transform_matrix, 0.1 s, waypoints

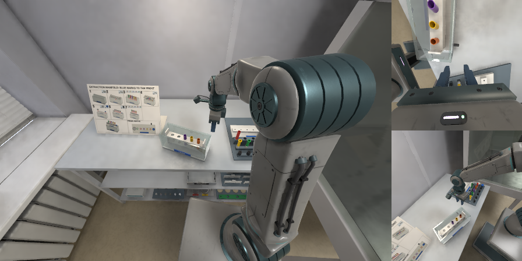R 469 157 169, 0 0 -100, 100 -1 0, 34. Base. Camera 1 164 641, 67 12 -74, 17 -98 0
matrix: 0.009 1.000 0.000 0.469 1.000 -0.009 -0.001 0.157 -0.001 0.000 -1.000 0.169; gripper: 0.034
base: 0.000 0.000 0.000

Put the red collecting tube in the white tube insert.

matrix: -0.038 0.999 0.002 0.494 0.999 0.038 -0.001 0.069 -0.001 0.002 -1.000 0.161
base: 0.000 0.000 -0.001
